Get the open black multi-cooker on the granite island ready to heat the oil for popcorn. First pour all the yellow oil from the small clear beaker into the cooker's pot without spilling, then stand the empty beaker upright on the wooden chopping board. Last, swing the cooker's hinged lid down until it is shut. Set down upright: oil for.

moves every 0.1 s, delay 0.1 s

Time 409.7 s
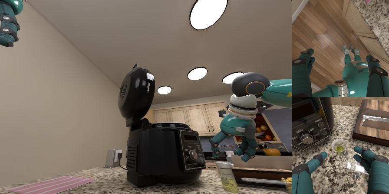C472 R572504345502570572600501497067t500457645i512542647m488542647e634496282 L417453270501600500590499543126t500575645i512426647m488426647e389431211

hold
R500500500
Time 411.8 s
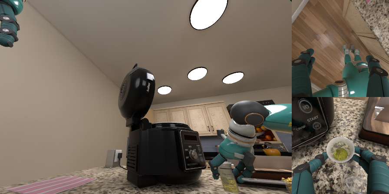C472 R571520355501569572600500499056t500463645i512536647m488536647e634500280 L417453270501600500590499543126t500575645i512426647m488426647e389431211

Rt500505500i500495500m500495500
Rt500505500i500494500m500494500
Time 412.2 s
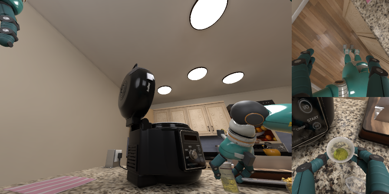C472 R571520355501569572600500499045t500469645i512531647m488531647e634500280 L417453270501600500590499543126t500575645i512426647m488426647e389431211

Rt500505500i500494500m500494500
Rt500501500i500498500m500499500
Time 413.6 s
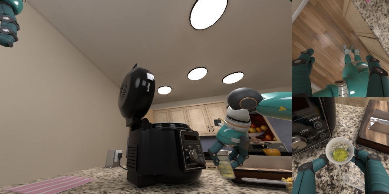C472 R572507354500570572600497503035t500473645i512525646m488526646e634496282 L417453270501600500590499543126t500575645i512426647m488426647e389431211

R501443501499493496500
R499443503499492495500
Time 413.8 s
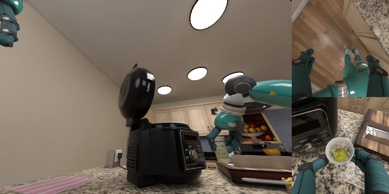C472 R573495354497570571600495509035t500473645i512525646m488526646e633492285 L417453270501600500590499543126t500575645i512426647m488426647e389431211

R497442505500491495500
R496441507500490495500
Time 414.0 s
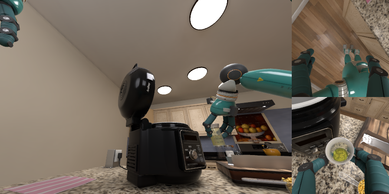C472 R572483354495571570599492515035t500473645i512525646m488526646e631485288 L417453270501600500590499543126t500575645i512426647m488426647e389431211

R494442510499489494500
R491444514499488493500
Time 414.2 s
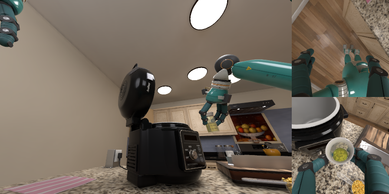C472 R572470355493571570597488522035t500473645i512525646m488526646e628476291 L417453270501600500590499543126t500575645i512426647m488426647e389431211

R485452523499486492500
R480462533499485492500
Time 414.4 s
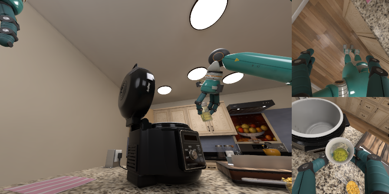C472 R570458358490573568594484531035t500473645i512525646m488526646e624466293 L417453270501600500590500543126t500575645i512426647m488426647e389431211

R475474541500484491500
R472484545500483491500e464463509
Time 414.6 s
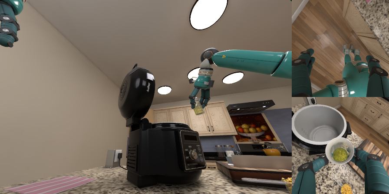C472 R565449365487574566588479542035t500473645i512525646m488526646e618455293 L417453270501600500590499543126t500575645i512426647m488426647e389431211

R471494547500484491500
R471501547499485492500
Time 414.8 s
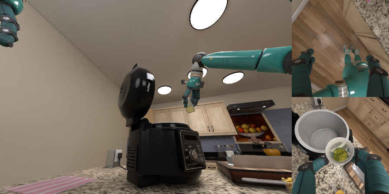C472 R559445374484576563580473553035t500473645i512525646m488526646e610446295 L417454270501600500590500543126t500575645i512426647m488426647e389431211

R473505545500486493500
R476507540500488494500
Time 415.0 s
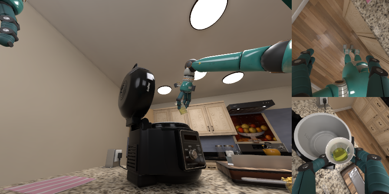C472 R553444384481578560572469562035t500473645i512525646m488526646e600440298 L417453270501600500590500543126t500575645i512426647m488426647e389431211

R483507529500492496500
R489505518500495497500
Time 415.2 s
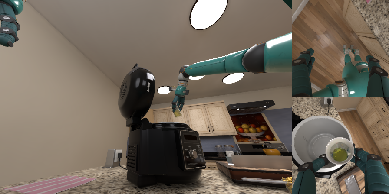C472 R547445393479579558564466569035t500473645i512525646m488526646e590437302 L417453270501600500590499543126t500575645i512426647m488426647e389431211

R496503509
R499501503501499500500
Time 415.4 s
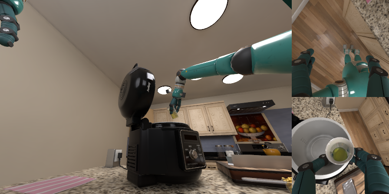C472 R544446397479579557560465572035t500473645i512525646m488526646e584437305 L417453270501600500590499543126t500575645i512426647m488426647e389431211

hold
hold
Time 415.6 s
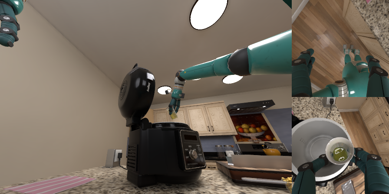C472 R544447398479579557560464572035t500473645i512525646m488526646e584437305 L417453270501600500590499543126t500575645i512426647m488426647e389431211

hold
hold
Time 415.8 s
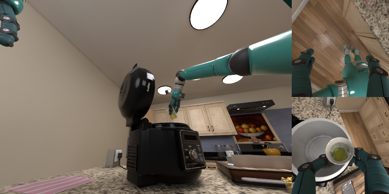C472 R544447398478579557560464572035t500473645i512525646m488526646e584437305 L417453270501600500590499543126t500575645i512426647m488426647e389431211

hold
R500500501501497497500
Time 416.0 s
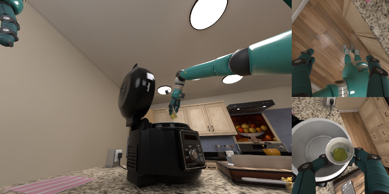C472 R544447398478579557560464572035t500473645i512525646m488526646e584437305 L417453270501600500590499543126t500575645i512426647m488426647e389431211

R500501502503494494500
R499501503505491491500
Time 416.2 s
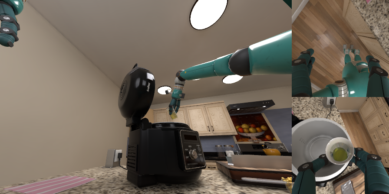C472 R544447398479579558558463573035t500473645i512525646m488526646e584437305 L417453270501600500590499543126t500575645i512426647m488426647e389431211

R499500504506489489500
R498500504506488488500
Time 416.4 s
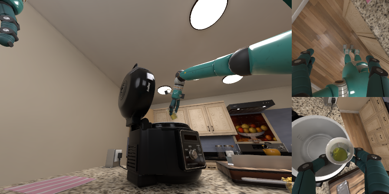C472 R544447398480578559551457575035t500473645i512525646m488526646e584437305 L417453270501600500590499543126t500575645i512426647m488426647e389431211

R498501503507487488500
R498501503507488488500
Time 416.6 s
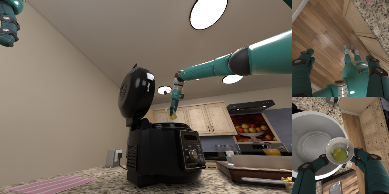C472 R544447399482577561539449576035t500473645i512525646m488526646e584437305 L417453270501600500590499543126t500575645i512426647m488426647e389431211

R499501503507489488500e506504501
R498501503507489488500
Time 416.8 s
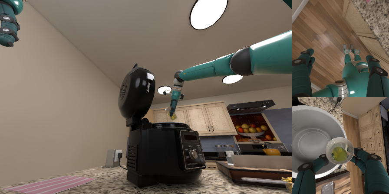C472 R543447400483575563527442577035t500473645i512525646m488526646e585437305 L417453270501600500590499543126t500575645i512426647m488426647e389431211

R498501503508489489500
R498501502508490489500
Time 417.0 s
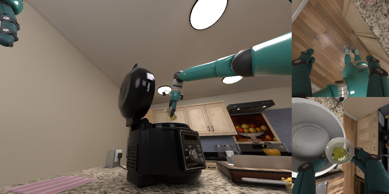C472 R543448401485573566515436575035t500473645i512525646m488526646e586439305 L417453270501600500590499543126t500575645i512426647m488426647e389431211

R499501501508491489500
R498501501509492490500
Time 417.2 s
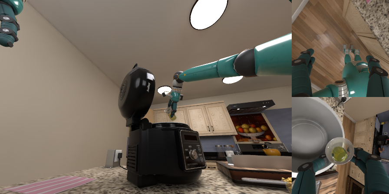C472 R543448401485571569504430572035t500473645i512525646m488526646e588439305 L417453270501600500590499543126t500575645i512426647m488426647e389431211

R498502501510492490500
R498502500511493490500
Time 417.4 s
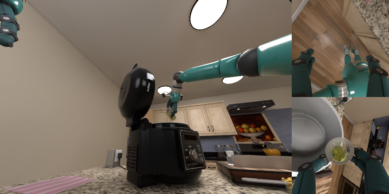C472 R542448402487567573494426567035t500473645i512525646m488526646e590439304 L417453270501600500590499543126t500575645i512426647m488426647e389431211

R498501499511494490500
R498501499511495490500
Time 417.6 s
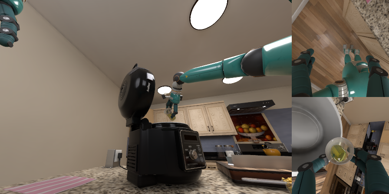C472 R542448402488562578485421560035t500473645i512525646m488526646e593440303 L417453270501600500590499543126t500575645i512426647m488426647e389431211

R498501499511495490500
R497501498512496489500
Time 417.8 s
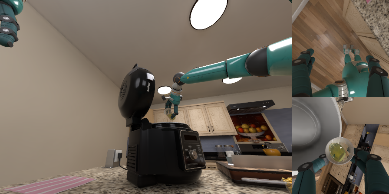C472 R541448402489556582476418552035t500473645i512525646m488526646e595441302 L417453270501600500590499543126t500575645i512426647m488426647e389431211

R497501497512497489500t500514496i500491498
R497500497512498490500
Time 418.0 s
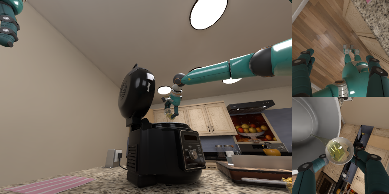C472 R541448402491549587468416544035t500473645i512525646m488526646e598442301 L417453270501600500590499543126t500575645i512426647m488426647e389431211

R497500497513499490500
R497499497513499490500
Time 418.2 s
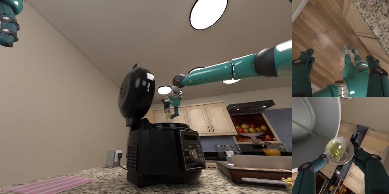C472 R540448401493542591461415536035t500473645i512525646m488526646e599442301 L417453270501600500590499543126t500575645i512426647m488426647e389431211

R497499496513500490500i500490497
R497499496513501490500e502504502
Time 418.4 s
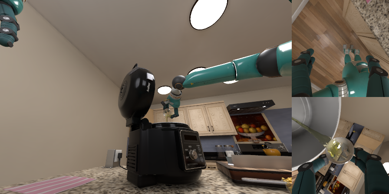C472 R540448401495533594454415527035t500473645i512525646m488526646e600443300 L417453270501600500590499543126t500575645i512426647m488426647e389431211

R496499495513502489500
R497499495514502489500
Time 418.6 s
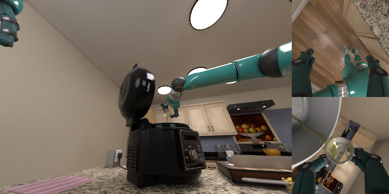C472 R539447400498524597448417519035t500473645i512525646m488526646e601443301 L417453270501600500590499543126t500575645i512426647m488426647e389431211

R497498495514502489500
R497497495514502489500
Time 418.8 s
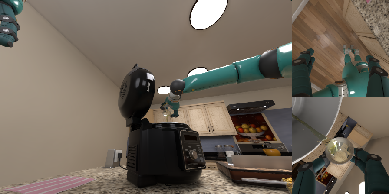C472 R538447399501513599441420512035t500473645i512525646m488526646e601444301 L417453270501600500590499543126t500575645i512426647m488426647e389431211

R496497495513503489500
R497498496510502492500
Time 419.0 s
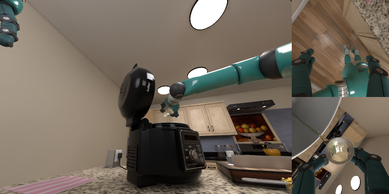C472 R538446398504503600435424505035t500473645i512525646m488526646e600444301 L417453270501600500590499543126t500575645i512426647m488426647e389431211

R498499498507501495500
R500500499504501497500
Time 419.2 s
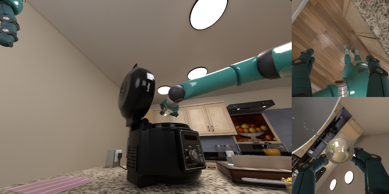C472 R537445397505495600430429500035t500473645i512525646m488526646e599443302 L417453270501600500590499543126t500575645i512426647m488426647e389431211

hold
hold
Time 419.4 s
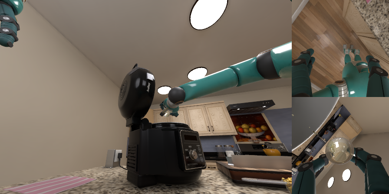C472 R537445396506491599428430498035t500473645i512525646m488526646e599443302 L417453270501600500590499543126t500575645i512426647m488426647e389431211

hold
hold
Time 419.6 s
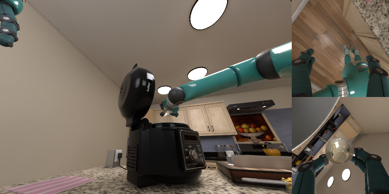C472 R537445396506491599428431498035t500473645i512525646m488526646e599443302 L417453270501600500590499543126t500575645i512426647m488426647e389431211

hold
hold
